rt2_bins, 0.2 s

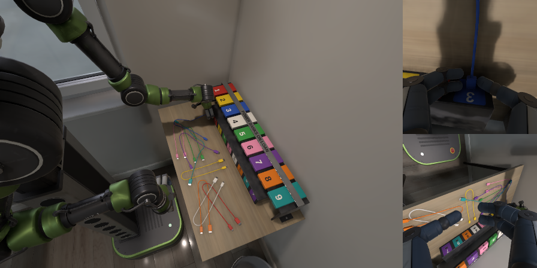R 231 -156 176, 24 53 -81, 0 84 54, 25, tips 0 -22 130, 12 21 130, -12 21 130. L 561 272 23, 17 -9 -98, 4 100 -9, 21, tips 0 20 129, 12 -18 131, -12 -19 131. Base. Camera 260 -436 910, 20 54 -82, 95 -33 1

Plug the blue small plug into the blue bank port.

0 128 128 128 128 128 128 203 128 128 128 128 128 128 128 128 128 128 128 128 128 128 128 208 128 128 128 128 130 129 128 129 127 128 128 128
